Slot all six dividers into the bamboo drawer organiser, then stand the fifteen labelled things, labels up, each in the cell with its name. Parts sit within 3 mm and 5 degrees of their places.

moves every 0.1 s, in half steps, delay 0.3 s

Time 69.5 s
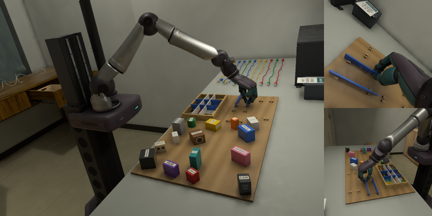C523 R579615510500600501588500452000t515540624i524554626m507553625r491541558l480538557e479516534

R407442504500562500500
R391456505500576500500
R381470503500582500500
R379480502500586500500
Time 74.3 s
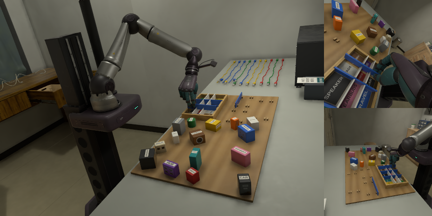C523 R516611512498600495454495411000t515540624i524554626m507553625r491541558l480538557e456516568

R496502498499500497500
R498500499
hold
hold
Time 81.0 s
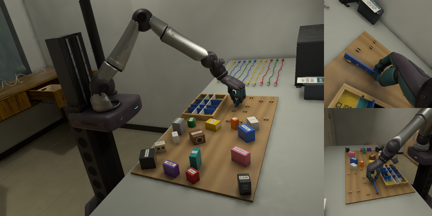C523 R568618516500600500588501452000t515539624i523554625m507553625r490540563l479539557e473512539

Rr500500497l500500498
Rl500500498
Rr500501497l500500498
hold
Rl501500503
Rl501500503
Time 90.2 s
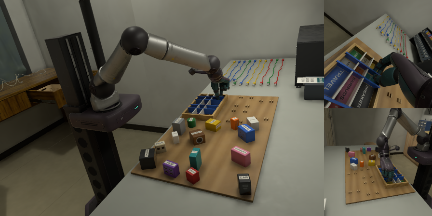C523 R550614531503600504544495589004t515537624i524556625m507556625r490541557l479539556e468522469

R484470365497532501500i500506500r500500505
R481482346499536502500t500498500r500500504l500500502
R479488336499538502500r500499503
R477490331499540502500l500500501
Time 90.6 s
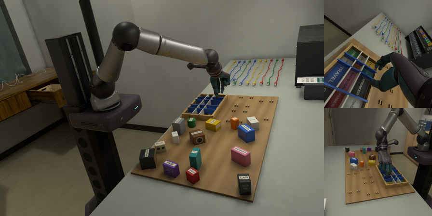C523 R549606519503600503553496585041t515519624i524575626m507575625r490541562l479539558e458517466

R478490329497540501500r500500501
R479490330497540501500
R479492330499540502500
R479492330499540502500
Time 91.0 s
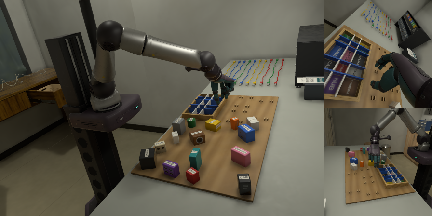C523 R546604492503600502570497571043t515518624i524576625m507576625r490540565l478539560e447515460

R479492330499540502500
R479492332499540502500
R479494332499540502500
R481494333497540501500
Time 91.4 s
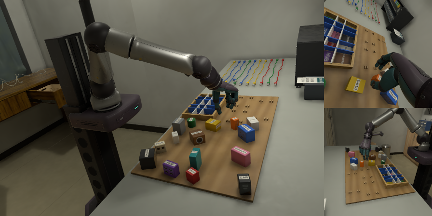C523 R543602463502600501585498553043t515518625i524576625m507576625r490540566l479539560e440515456

R479494330497540501500
R481494331497540501500
R479494330500540500500
R480494335500540500500
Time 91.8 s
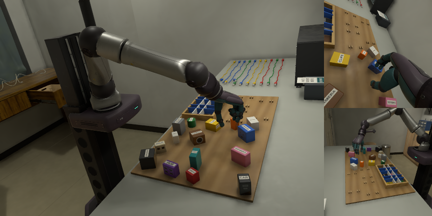C523 R540602435501600501595499532043t515518625i524576625m507576625r490540566l479539560e438519453

R480496343499538502500
R483498358497534501500
R486504381497528501500
R487510403499524502500
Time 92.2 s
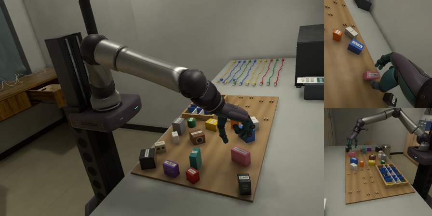C523 R537601406501600501600499509043t515518625i524576625m507576625r490540566l479539560e440526448

R490516428500518500500
R494518449500512500500
R496516470498508499500
R497512486
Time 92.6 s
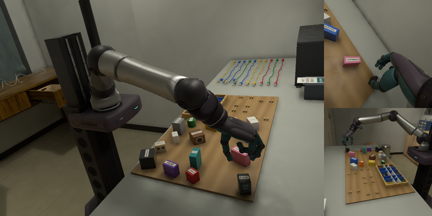C523 R535602386500600500600500492043t515518625i524576625m507576625r490540566l479539560e445535444

R498508495
hold
hold
hold
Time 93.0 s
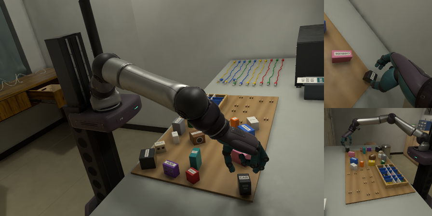C523 R535605380500600500599500488043t515518625i524576625m507576625r490540566l479539560e446538443

hold
hold
R500498504
hold
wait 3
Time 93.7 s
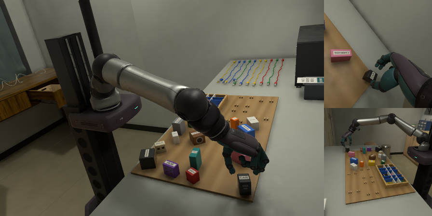C523 R535605380500600500599500488043t515518625i524576625m507576625r490540566l479539560e446538443

R499510502
R497522501
R497530501
R497530501
R497526503
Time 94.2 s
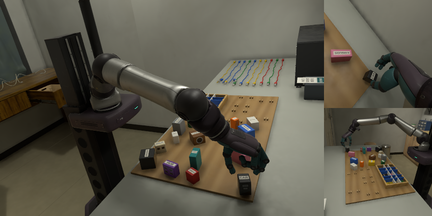C523 R535607380500600500599500488043t515518625i524576625m507576625r490540566l479539560e446539443

R498524504
R499518502
R499512502
hold
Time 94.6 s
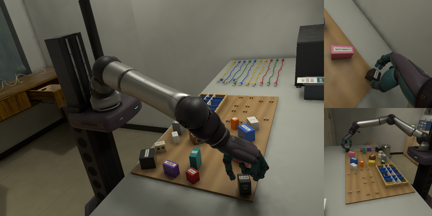C523 R535612380500600500599500488043t515518625i524576625m507576625r490540566l479539560e446540442

hold
hold
Rt501508500i497496500m498495500
Rt501510500i498497501m498496501
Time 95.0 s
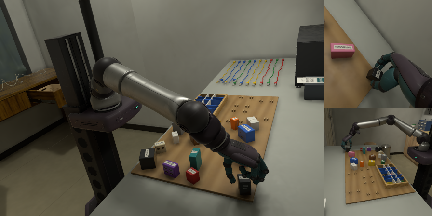C523 R535613380500600500599500488043t515518625i524576625m507576625r490540566l479539560e446541442

Rt501510500i499497501m498496501
Ri500496500m499496500
Rt501505500i499495500m499495500
Rt501507499i499495500m499494499
Rt500509499i499495500m500494499
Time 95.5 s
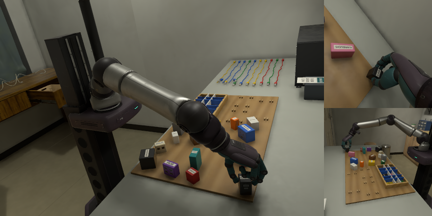C523 R535613380500600500599500488029t516527625i522572626m504571626r490540566l479539560e446541442

Rt500509498i500494499m500493498
Rt499509498
Rt499508499
Rt498508498
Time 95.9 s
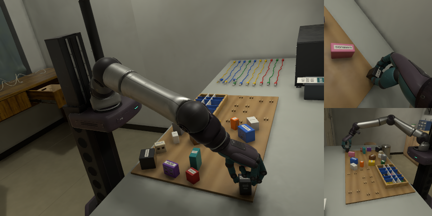C523 R535613380500600500599500488027t516527625i521570627m503568627r490540566l479539560e446541442

hold
hold
hold
R499488502
R498476504
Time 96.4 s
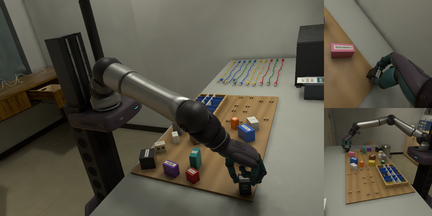C523 R535613380500600500599500488027t515527625i521569626m503568626r490540566l479539560e446541442

R498458514500506500500
R495446533500512500500
R493440562500524500500
R490436589500534500500
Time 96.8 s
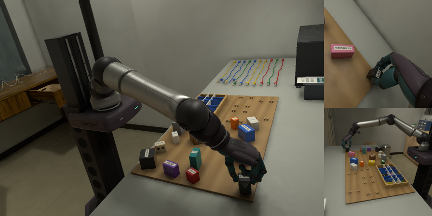C523 R535610381500600500599500487027t515526625i521569626m503568626r490540566l479539560e446539442

R486438618500544500500
R483444636500552500500
R480458648500558500500
R480472653500560500500
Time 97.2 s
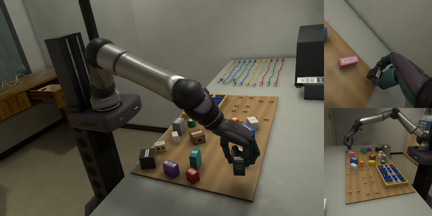C523 R533600393500600500595500470027t515526625i521569626m503568626r490540566l479539560e442520453

R479486650500560500500e535414667
R479494645500558500500e529436656
R479500639500556500500e522456640
R482502632500552500500
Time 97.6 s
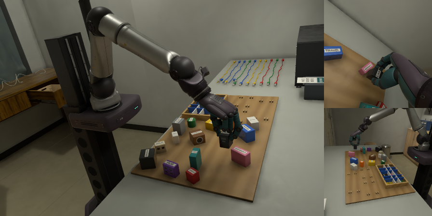C523 R530595418500600499580500440027t515526625i521569626m503568626r490540566l479539560e445500480

R483502630500552500500
R484502634499554502500
R482502643499558502500
R482504649499562502500
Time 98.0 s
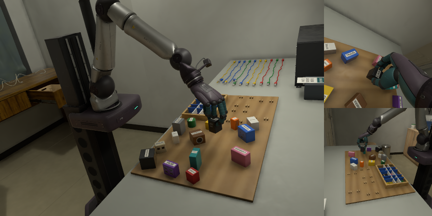C523 R527595441500600500558499418027t515526625i521569626m503568626r490540566l479539560e448493503

R480504653500564500500
R479504654499564502500
R479504656499562502500
R480504657499562502500
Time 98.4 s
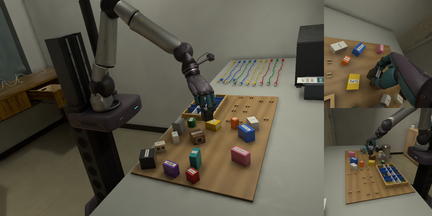C523 R524596465500600500527500404027t515526625i521569626m503568626r490540566l479539560e448492520

R481506655499562502500
R481508646501558503500
R482512634501552503500
R485516611501544503500
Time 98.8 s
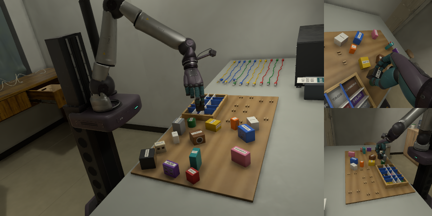C523 R521596491501600499491499400027t515526625i521569626m503568626r490540566l479539560e449494530

R487520590501536503500
R490522563501526503500
R492520544502518501500
R495518526
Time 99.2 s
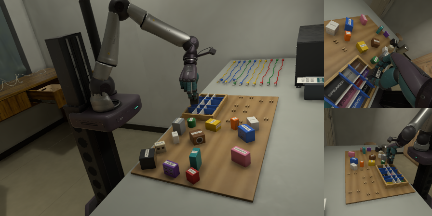C523 R518599512500600498463498407027t515526625i521569626m503568626r490540566l479539560e453497537

R496512514
hold
R497502501
hold
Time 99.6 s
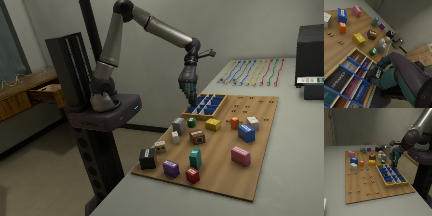C523 R518602517500600499457499410027t515526625i521569626m503568626r490540566l479539560e455499540

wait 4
R497498497
hold
hold
hold
R498500499
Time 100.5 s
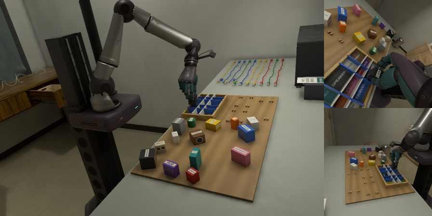C523 R518603517499600499457499410027t515526625i521569626m503568626r490540566l479539560e456499540

R498502499
R498504499501502498500
R498506499
R498510499
R498512499
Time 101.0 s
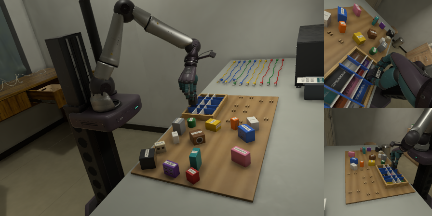C523 R518603517499600499457499410027t515526625i521569626m503568626r490540566l479539560e456499540

R496514498
R496512498
R496512498
R498512499
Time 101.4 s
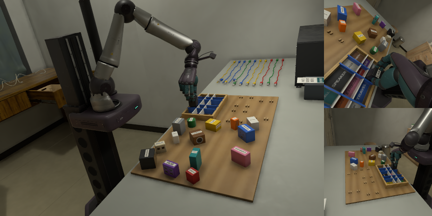C523 R518605517500600499457500410027t515526625i521569626m503568626r490540566l479539560e457500540

R497514501
R497514501
R498514499
R498512499
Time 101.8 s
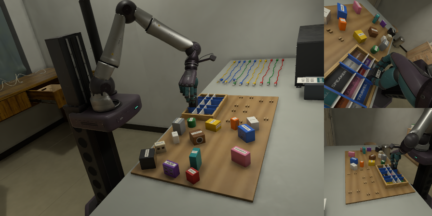C523 R518607517500600499457500410027t515526625i521569626m503568626r490540566l479539560e458501541

R498512499
R496512498
R496512498
R498510499
